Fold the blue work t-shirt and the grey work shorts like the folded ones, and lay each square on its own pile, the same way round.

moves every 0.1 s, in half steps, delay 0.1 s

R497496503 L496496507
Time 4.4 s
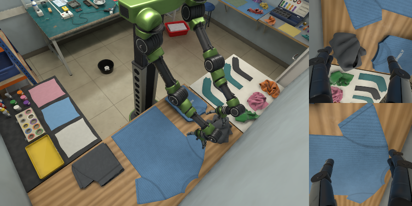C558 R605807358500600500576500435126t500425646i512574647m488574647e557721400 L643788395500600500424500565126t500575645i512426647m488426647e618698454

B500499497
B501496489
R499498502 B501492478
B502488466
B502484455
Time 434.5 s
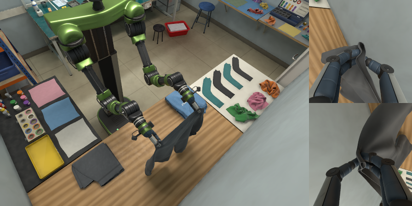C558 R526715317564564457484565574000t500495641i512508645m488508644e444751399 L585716369564562455506438422000t500503641i512491645m488491645e516751462

hold
hold
hold
hold
hold
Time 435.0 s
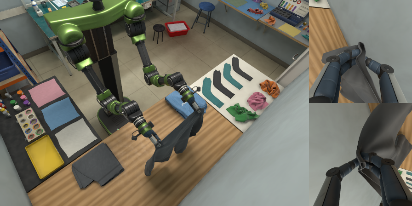C558 R526715317564564457484565574000t500495641i512508645m488508644e444751399 L585716369564562455506438422000t500503641i512491645m488491645e516751462

hold
hold
hold
hold
hold
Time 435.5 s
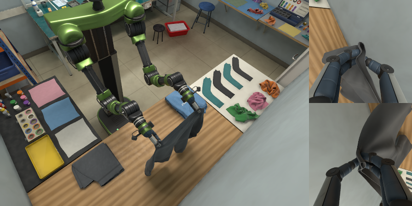C558 R526715317564564457484565574000t500495641i512508645m488508644e444751399 L585716369564562455506438422000t500503641i512491645m488491645e516751462

hold
hold
hold
hold
hold
hold
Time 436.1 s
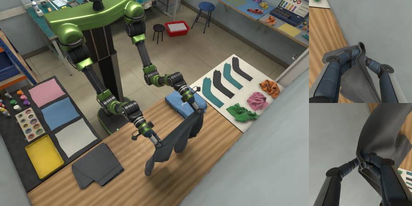C558 R526715317564564457484565574000t500495641i512508645m488508644e444751399 L585716369564562455506438422000t500503641i512491645m488491645e516751462

hold
hold
hold
hold
hold
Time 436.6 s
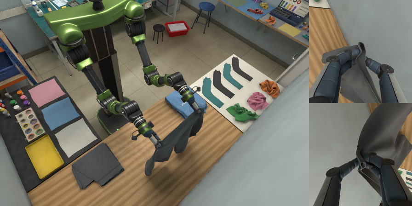C558 R526715317564564457484565574000t500495641i512508645m488508644e444751399 L585716369564562455506438422000t500503641i512491645m488491645e516751462

hold
hold
hold
hold
hold
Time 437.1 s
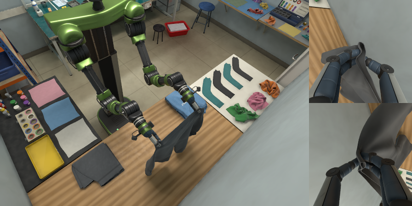C558 R526715317564564457484565574000t500495641i512508645m488508644e444751399 L585716369564562455506438422000t500503641i512491645m488491645e516751462

hold
hold
hold
hold
hold
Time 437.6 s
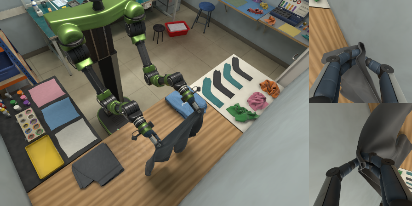C558 R526715317564564457484565574000t500495641i512508645m488508644e444751399 L585716369564562455506438422000t500503641i512491645m488491645e516751462

hold
hold
hold
hold
hold
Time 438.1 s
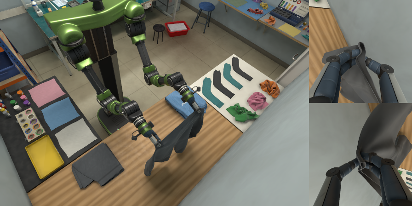C558 R526715317564564457484565574000t500495641i512508645m488508644e444751399 L585716369564562455506438422000t500503641i512491645m488491645e516751462

hold
hold
hold
hold
hold
hold
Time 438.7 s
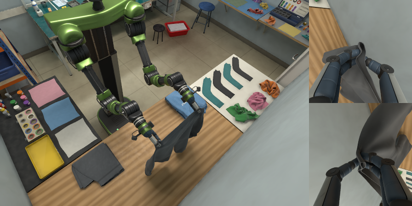C558 R526715317564564457484565574000t500495641i512508645m488508644e444751399 L585716369564562455506438422000t500503641i512491645m488491645e516751462

hold
hold
hold
hold
hold
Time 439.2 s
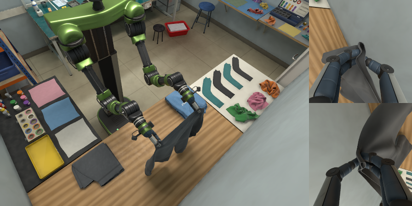C558 R526715317564564457484565574000t500495641i512508645m488508644e444751399 L585716369564562455506438422000t500503641i512491645m488491645e516751462

hold
hold
hold
hold
hold
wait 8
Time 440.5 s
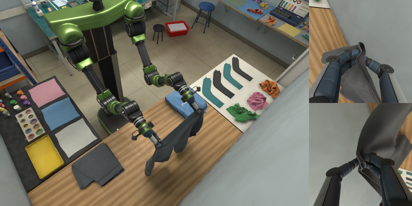C558 R526715317564564457484565574000t500495641i512508645m488508644e444751399 L585716369564562455506438422000t500503641i512491645m488491645e516751462

hold
hold
hold
hold
hold
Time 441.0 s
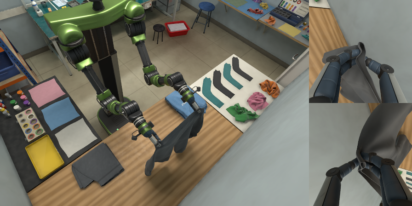C558 R526715317564564457484565574000t500495641i512508645m488508644e444751399 L585716369564562455506438422000t500503641i512491645m488491645e516751462

hold
hold
hold
hold
hold
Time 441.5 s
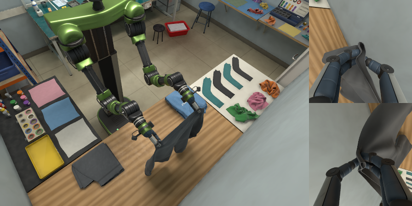C558 R526715317564564457484565574000t500495641i512508645m488508644e444751399 L585716369564562455506438422000t500503641i512491645m488491645e516751462

hold
hold
hold
hold
hold
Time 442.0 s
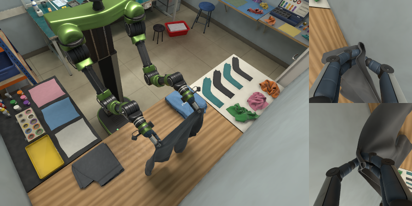C558 R526715317564564457484565574000t500495641i512508645m488508644e444751399 L585716369564562455506438422000t500503641i512491645m488491645e516751462

hold
hold
hold
hold
hold
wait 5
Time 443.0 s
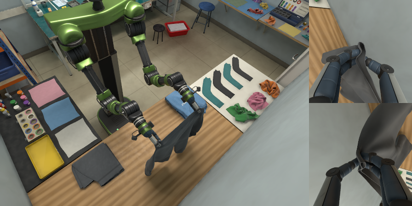C558 R526715317564564457484565574000t500495641i512508645m488508644e444751399 L585716369564562455506438422000t500503641i512491645m488491645e516751462

hold
hold
hold
hold
hold
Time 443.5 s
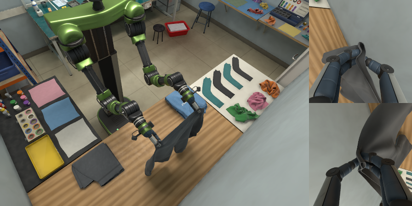C558 R526715317564564457484565574000t500495641i512508645m488508644e444751399 L585716369564562455506438422000t500503641i512491645m488491645e516751462

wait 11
R496498499
L504496505
R497498497 L505496503
R497496497 L504496501
R500496494 L506498500
R500498494 L508498498
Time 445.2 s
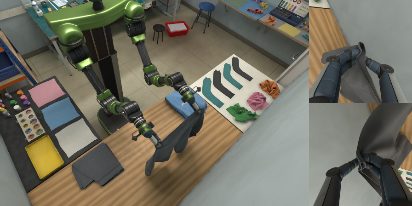C558 R526715317564564457484565574000t500495641i512508645m488508644e444751399 L586716369564562455506438422000t500503641i512491645m488491645e516751462

R502498491 L510496497
R504498491 L509496495
R505496490 L511496495
R507498488 L513498494
R509498487 L514498492
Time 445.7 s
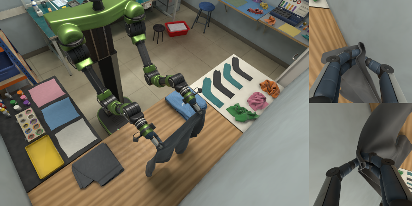C558 R528715315564564457484565574000t500495641i512508645m488508644e445750398 L587715367564562455506438422000t500503641i512491645m488491645e517749461

R511498487 L514498490
R510498485 L516498489
R512498484 L515498487
R512500484 L517498487
R514500484 L517498487
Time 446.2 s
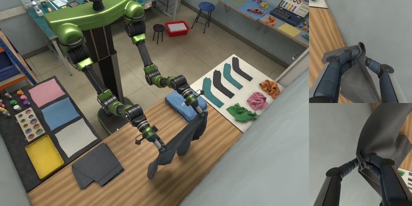C558 R531716311564564457484565574000t500495641i512508645m488508644e447747397 L590716363564562455506438422000t500503641i512491645m488491645e518747459

R513500482 L518498484
R515498481 L518500484
R515500481 L518500484
R515500481i500486494 L518500484
R514500484 L518500484
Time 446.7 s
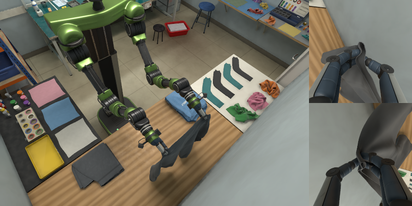C558 R535716307564564457484565574000t500495641i512508645m488508644e448744395 L594716359564562455506438422000t500503641i512491645m488491645e520744457

R514502484 L516498485
R512502484 L517502487
R512502484 L515502487
R511502487 L514502490
R509504487 L512504490
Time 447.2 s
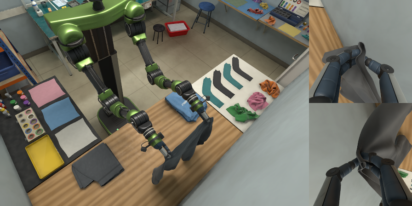C558 R539717303564564457484565574000t500495641i512508645m488508644e450741393 L597717355564562455506438422000t500503641i512491645m488491645e522741456

R507506490 L510506493
R508508491 L510506493
R506508492 L509506493
R506506492 L509506493
R504506493 L507506496
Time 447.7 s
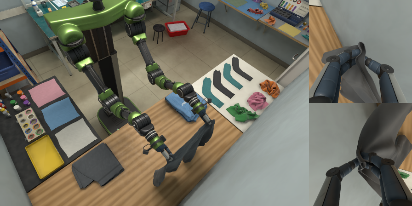C558 R541719301564564457484565574000t500495641i512508645m488508644e451739392 L600719352564562455506438422000t500503641i512491645m488491645e522739455

R503504495 L505504496
R503506497 L506504498
R501506498 L504504499
R501504498 L504504501
R499502498 L502502501
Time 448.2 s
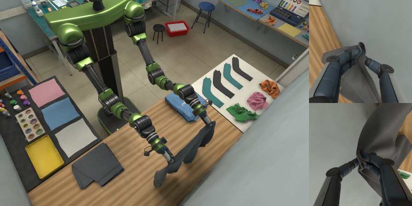C558 R542721299564564457484565574000t500495641i512508645m488508644e451738392 L601721351564562455506438422000t500503641i512491645m488491645e523738454

R500502500 L502500501
L501500502
R498500501
hold
R496500501 L499500504
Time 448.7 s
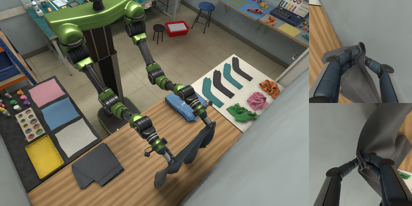C558 R543722299564564457484565574000t500495641i512508645m488508644e451738392 L601722350564562455506438422000t500503641i512491645m488491645e523738454

R495500504 L497502505
R493504506 L496504507
R492508509 L495506510
R489512512 L491510513
R487516512 L489516513
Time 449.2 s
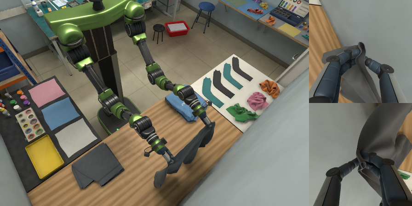C558 R542723299564564457484565574000t500495641i512508645m488508644e451739392 L601723351564562455506438422000t500503641i512491645m488491645e523739455

R485520515 L486520516
R484524517 L485524519
R481530520 L483528521
R479530523 L480532524
R476536526 L479536527
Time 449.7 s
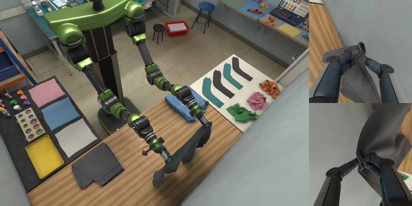C558 R540728302564564457484565574000t500495641i512508645m488508644e449744395 L598728354564562455506438422000t500503641i512491645m488491645e521744458

R473538529 L475538530
R470542534 L472540533
R467544537 L469542538
R463544540 L466544541
R462544542 L465544543
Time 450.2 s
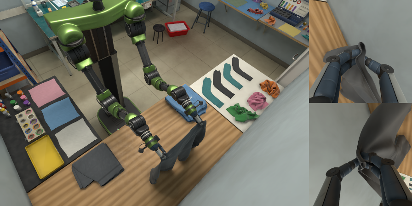C558 R534737308564564457484566574000t500495641i512508645m488508644e443752400 L593737360564562455506438422000t500503641i512491645m488491645e516752464

R460544543502500501500 L461544545501500502500
R459544545 L461542546503500503500
R457542546503500503500 L459542547
R457540548503500503500 L460540549505500503500
R455538548503500503500 L458540549505500503500
